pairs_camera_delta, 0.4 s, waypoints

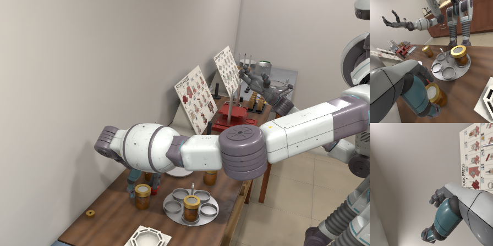R 318 -232 1621, -40 -43 -81, -76 -34 55, 80, tips 21 7 153, 33 108 155, 9 108 155. L -152 238 1275, -7 90 44, -74 25 -63, 71, tips 22 -12 153, 33 -104 155, 9 -103 155. Base. Camera 862, 7 -90 -43

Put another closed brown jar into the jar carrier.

R: position x=+0 y=+0 z=+0 grip=-1 thumb thumb_x=-1 thumb_y=+0 thumb_z=+0 index index_x=+0 index_y=-1 index_z=+0 middle middle_x=+0 middle_y=+1 middle_z=+0 | L: position x=+0 y=+0 z=-1 rotation rx=+0.0 ry=-0.1 rz=+0.1 grip=-8 thumb thumb_x=+0 thumb_y=-6 thumb_z=+0 index index_x=+0 index_y=+5 index_z=+0 middle middle_x=+0 middle_y=+5 middle_z=+0 | base forward=+0 left=+0 turn_left=+0.0
